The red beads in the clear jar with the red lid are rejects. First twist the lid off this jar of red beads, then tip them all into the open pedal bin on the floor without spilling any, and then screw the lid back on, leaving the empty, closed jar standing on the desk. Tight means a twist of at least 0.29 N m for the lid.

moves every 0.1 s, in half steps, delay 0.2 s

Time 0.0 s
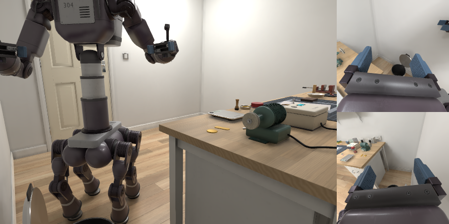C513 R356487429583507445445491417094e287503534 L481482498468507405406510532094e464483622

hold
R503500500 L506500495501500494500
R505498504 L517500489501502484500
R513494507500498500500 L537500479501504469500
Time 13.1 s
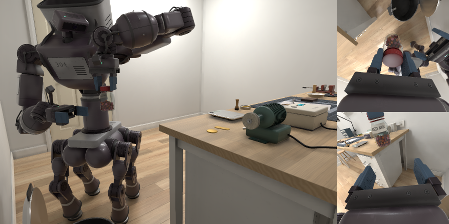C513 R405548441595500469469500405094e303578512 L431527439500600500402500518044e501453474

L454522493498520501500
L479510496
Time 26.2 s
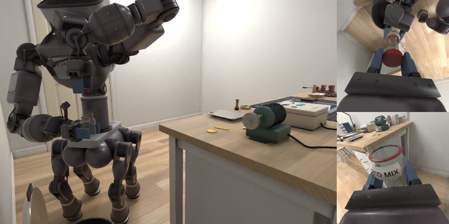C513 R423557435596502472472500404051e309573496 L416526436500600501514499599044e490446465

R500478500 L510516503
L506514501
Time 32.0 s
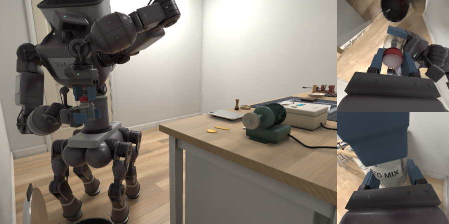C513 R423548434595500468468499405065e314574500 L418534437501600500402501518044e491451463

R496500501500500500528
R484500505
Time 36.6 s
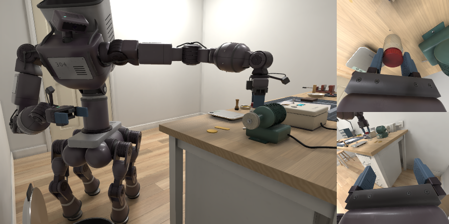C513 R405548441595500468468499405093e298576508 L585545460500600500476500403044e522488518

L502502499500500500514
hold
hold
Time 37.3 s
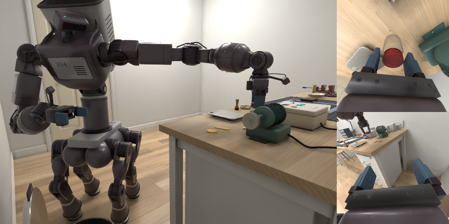C513 R405548441595500468468499405093e298576508 L585546460500600500476500403058e522489518

L500486500
L494468502498500497500
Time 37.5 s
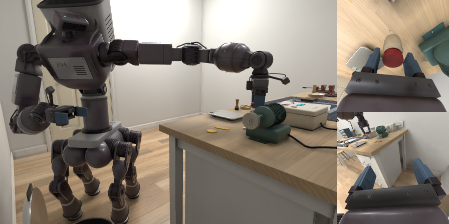C513 R405548441595500468468499405093e298576508 L585546460500600500476500403065e522488518

R500500500 L488448507494500492500
L478436514491500485500
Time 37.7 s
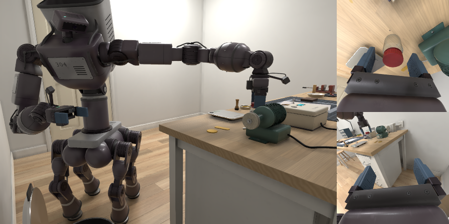C513 R405548441595500468468499405093e298576508 L585544460500600500476500403093e523487519

L468432520486500475500
L462436522484500469500
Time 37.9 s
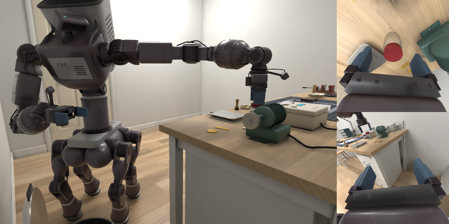C513 R405548441595500468468499405093e298576508 L584538461504600497476499403094e523484527

L466448521484500472500
L475464514488500481500
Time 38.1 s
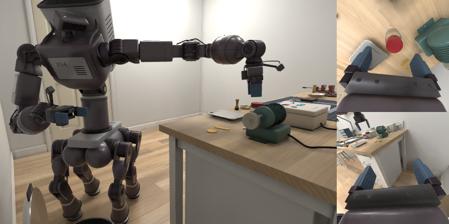C513 R405548441595500468468499405093e298576508 L581533462511599494475497403094e522483532

L488484507494500489500
hold
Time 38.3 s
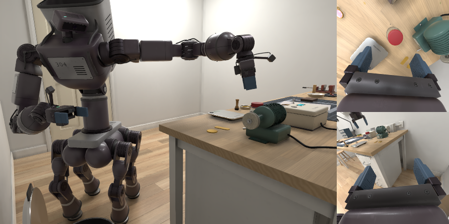C513 R405548441595500468468499405093e298576508 L577525465523596487475493404094e521482545

hold
hold
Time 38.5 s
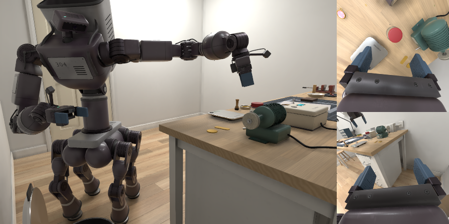C513 R405548441595500468468499405093e298576508 L576524465527595485474492404094e520482546

hold
hold
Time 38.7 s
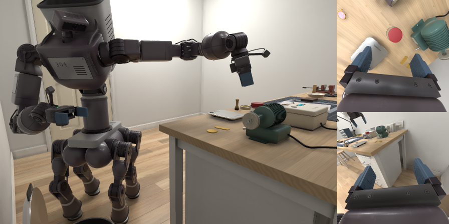C513 R405548441595500468468499405093e298576508 L576524465527595485474492404094e520482546

L500500500
hold
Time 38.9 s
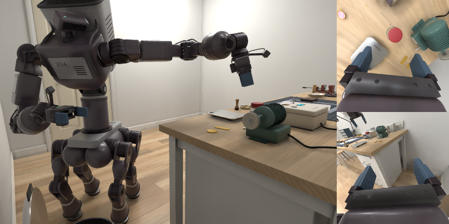C513 R405548441595500468468499405093e298576508 L576524465526595485474492404094e520482546

hold
hold
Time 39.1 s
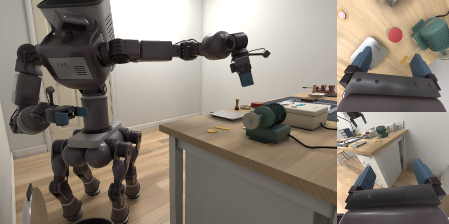C513 R405548441595500468468499405093e298576508 L576524465526595485474492404094e520482546

hold
hold
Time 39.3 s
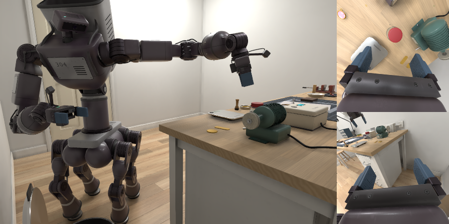C513 R405548441595500468468499405093e298576508 L576524465526595485474492404094e520482546

done
